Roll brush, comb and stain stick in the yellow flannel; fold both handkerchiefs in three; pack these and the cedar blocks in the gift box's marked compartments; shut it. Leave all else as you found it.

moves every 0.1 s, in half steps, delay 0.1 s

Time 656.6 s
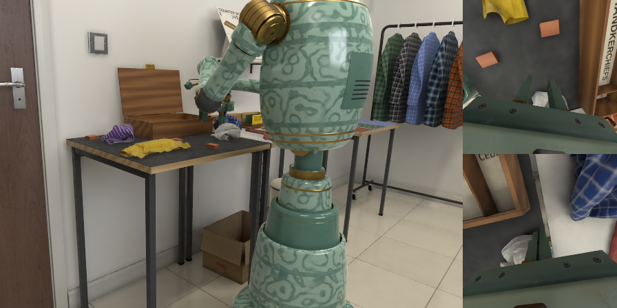C512 R490561684496600505567499575002e563507664 L470545630490599509461487591031e480518558

R501486497502502503500 L498498497502498496500
R502468492503500505500 L498498494505496492500
R504452488505500504500 L499498491508494490500
R504440483506500506500 L496498490510494486500
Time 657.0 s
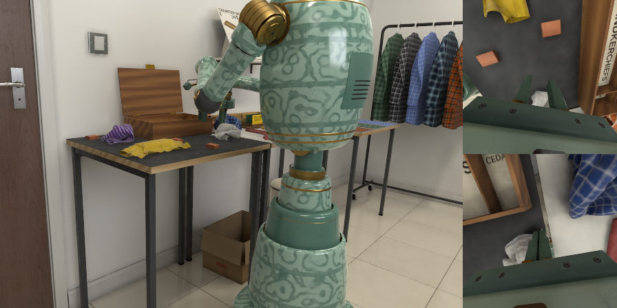C512 R490557683493600507567500574002e564507665 L469545629494599512459487590031e480518557

R503436482507500507500 L495498489511492484500
R504434483507500507500 L495496489511492484500
R504434483507500507500 L498496489512492485500e506512480
R504436481507500507500 L498498489512492485500
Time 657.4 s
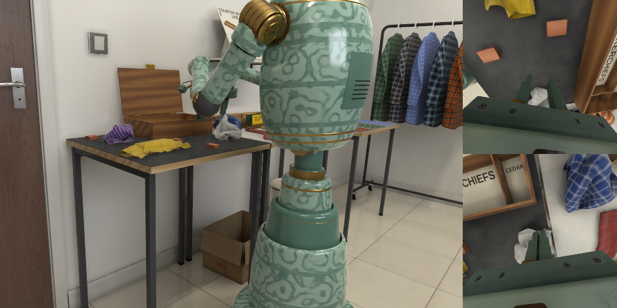C512 R490542680487598513567499574002e568506668 L468544627504598520452484586031e479520552

R503436479508500509500 L496498490511492484500
R502436477510500512500 L494496490509494485500
R502436477513500513500e505492508 L495496489512494485500
R502436477513500513500 L498496489512492485500
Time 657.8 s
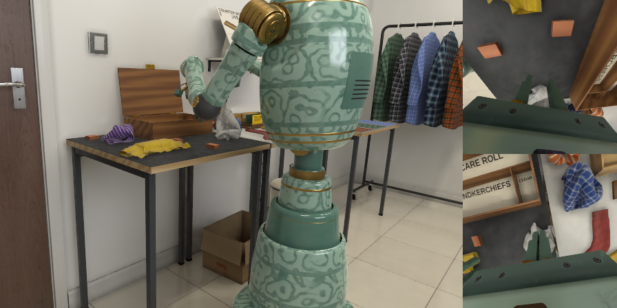C512 R491528675478596520567500574002e570503671 L467544625514595529446483582031e479523547

R501438476513500513500 L495496489511492484500
R502438477513500513500 L495496489511492484500
R502446480510500512500 L496496490509494487500
R503454482509500511500 L497496492508494490500
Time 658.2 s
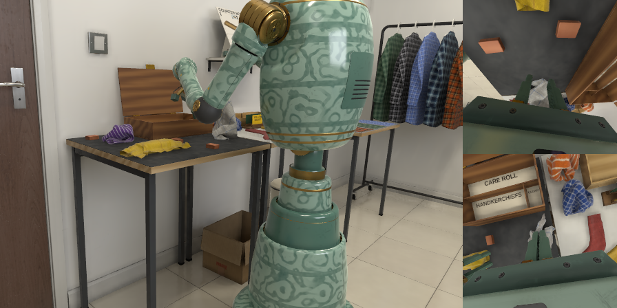C512 R491514670468590530567499574002e570499673 L466543622523589538439483577031e480525542

R503464486507500507500 L497498495506496491500
R501474490503500505500 L498498497505498492500
R500488496502500503500
hold
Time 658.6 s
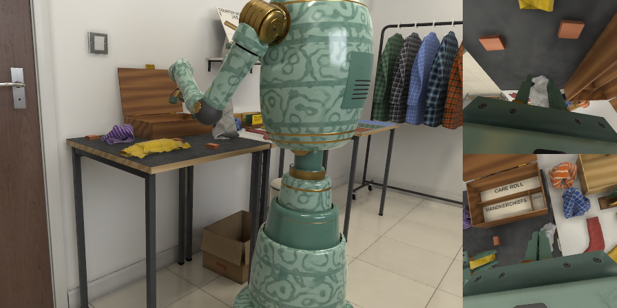C512 R491507667464587533567500574002e569495676 L466542621528586543436483575031e481526539

hold
hold
hold
hold
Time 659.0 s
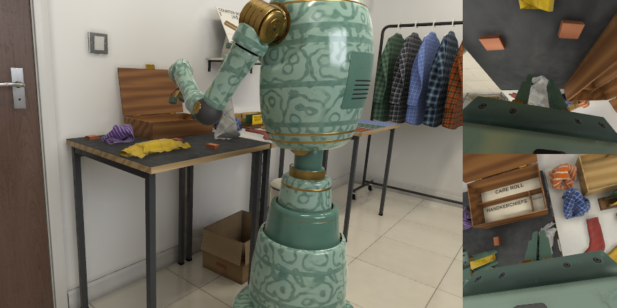C512 R491507668463587534567500574002e569495676 L466542621528586543436483575031e481526539

R502498499
hold
hold
hold
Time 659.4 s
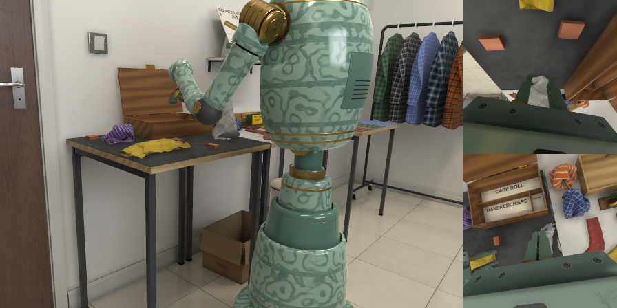C512 R492507668463587534567500574002e569495676 L466542621528586543436483575031e481526539

hold
hold
hold
hold
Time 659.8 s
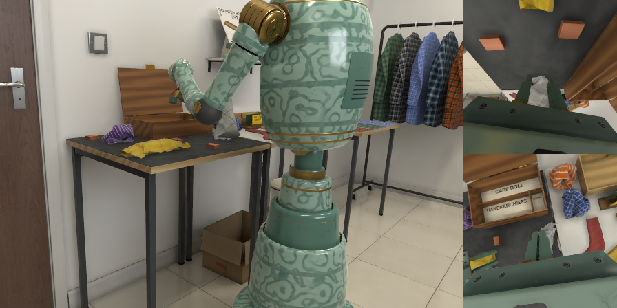C512 R492507668463587534567500574002e569495676 L466542621528586543436483575031e481526539

hold
hold
hold
hold
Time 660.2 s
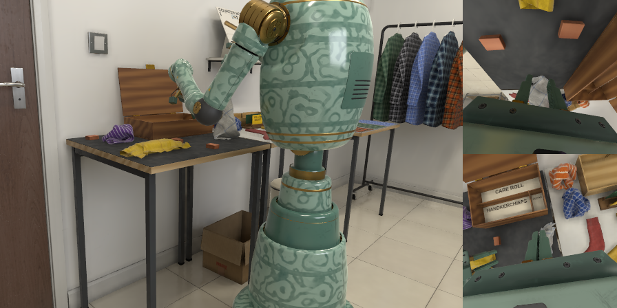C512 R492507668463587534567500574002e569495676 L466542621528586543436483575031e481526539

hold
hold
hold
R501486497500492500500 L500498500500498500539
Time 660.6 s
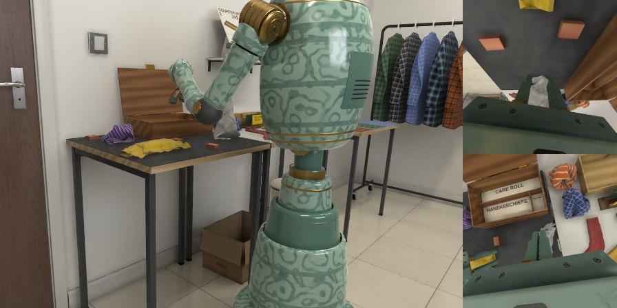C512 R492507668463587534567500574002e569495676 L466542621528586543436483575031e481526539

R501470497501486502500 L500498500501498497500
R502454496503478505500 L500496500501500494500
R503446493503472505500 L498494501503498493500
R505448492503470505500 L498494501503498493500
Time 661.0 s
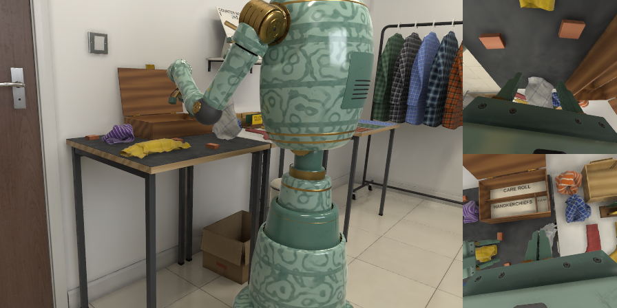C512 R492500667457585530557500582002e569493677 L465542621529585543435485574070e480526539

R505458490502470503500 L498494501501498494500e503500505
R505472490501470502500 L497494502501498494500
R505484492501468502500 L498494501503498493500
R503492493501468502500 L498496501503498493500
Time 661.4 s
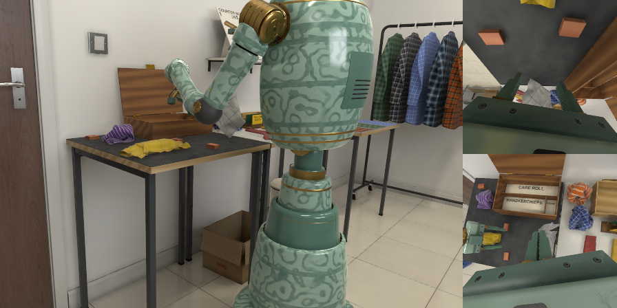C512 R493492665449584520536500593002e571491679 L465541622533583545433487573070e481525540

R503492493500470500500 L498496501501498494500
R503492493500470500500e500516493 L497494502501498494500
R505492492498470501500 L497494502503498493500
R504492491498470501500 L497494502503498493500
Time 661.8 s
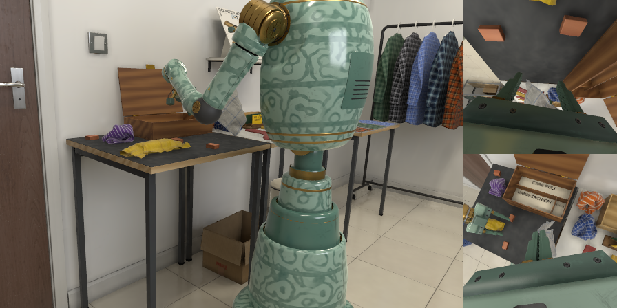C512 R493490664446584507513500599002e572494678 L464540622536581547431489572070e480525540

R505490492501468502500 L498494501501498494500
R506492491501468502500 L498494501501498494500
R506492491500470500500 L498494501503498493500
R506492491500470500500 L498494501503500493500
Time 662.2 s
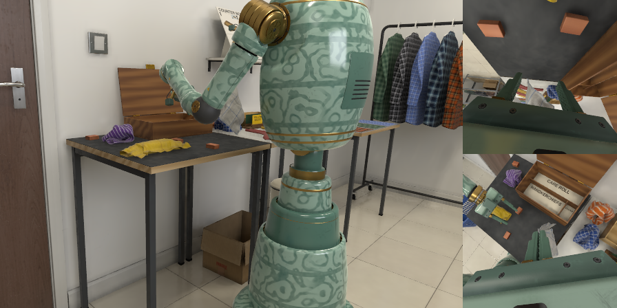C512 R494489662445583494489500599002e573496677 L464539623539578549430491570070e479525540

R506492491500468500500 L498494501501500494500
R507494493500470500500e495502496 L497494502501498494500
R509492492500470500500 L497496502503498493500
R508492490498468501500 L498494501503498493500
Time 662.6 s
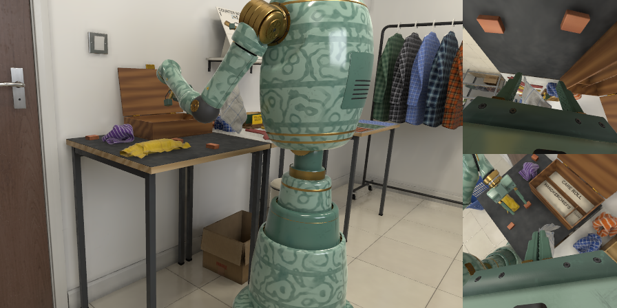C512 R496487660448583481466500594002e572495677 L463538623542575550429493570070e478524541

R508494490498468501500 L498494501501498494500
R509494492500470500500 L498494501501498494500
R510492494501470502500 L498494501503498493500
R509492492501470502500 L497494502503498493500
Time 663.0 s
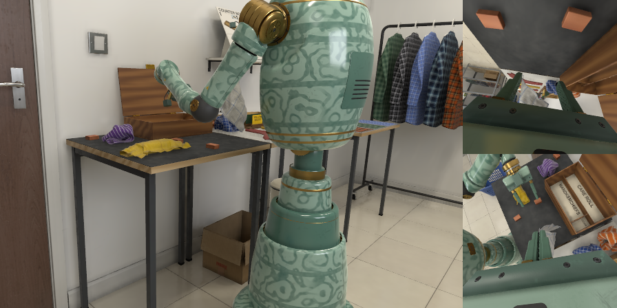C512 R498486658453583468444500583002e572494678 L462537624545572552427496569070e478524541

R509492492500470500500 L497494502501498494500
R510492494500468500500 L498494501501498494500
R510494494500470500500 L498494501503498493500
R507494493500474500500 L498494501503498493500
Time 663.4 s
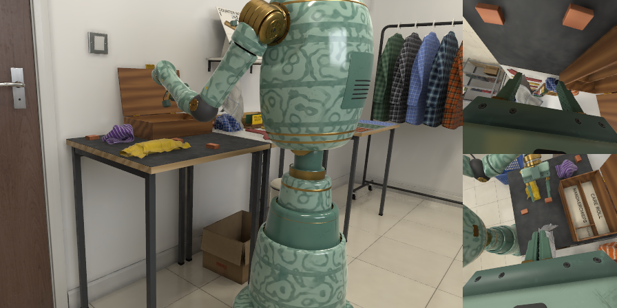C512 R500484657462582458426500567002e571491679 L462536624548569554426498567070e477523541

R506494494500478500500 L498496501
R507496496498482501500 L498498501501500497500
R505496497498488501500 L500498500501500497500
R503496498500494500500
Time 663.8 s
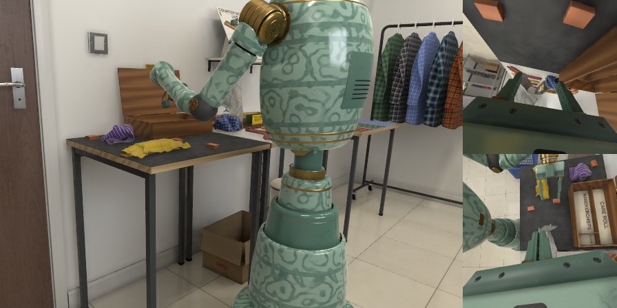C512 R501483656468582452416500555002e571489680 L461535625550567555426500567070e477523541

hold
hold
L500498500
hold
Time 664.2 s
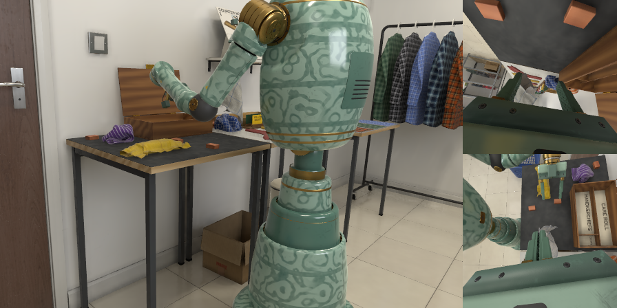C512 R501483656469582452416500554002e570488680 L461535625550567555426500567070e477523541

hold
hold
hold
hold
hold
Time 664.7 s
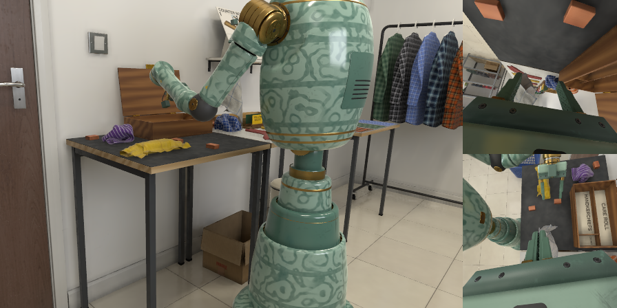C512 R501483656469582452416500554002e571488680 L461535625550567555426500567070e477523541

R501500497500498500500 L502498499500500500494
R501500494 L503496501500504500500
R504500491500496500500 L501492502500510500494
R505500485500492500500 L502488503501518497500
R507498481500490500500 L503484505501522497494
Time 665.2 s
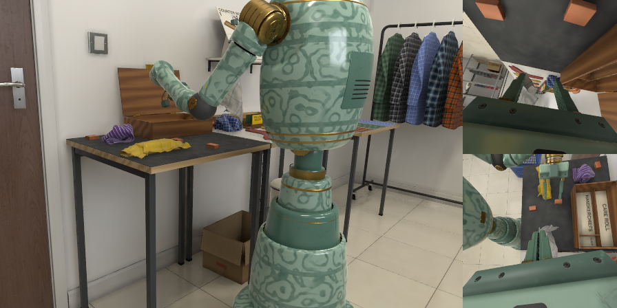C512 R501483655470582451415500552002e570488680 L461534625552567553428500570058e475522542

R508498479500488500500 L503482505502524499500
R508500479500488500500e492504495 L503482505502524499493e479474527
R508500479500490500500 L503482505502524499500
R509500480500490500500 L506484506502524499500
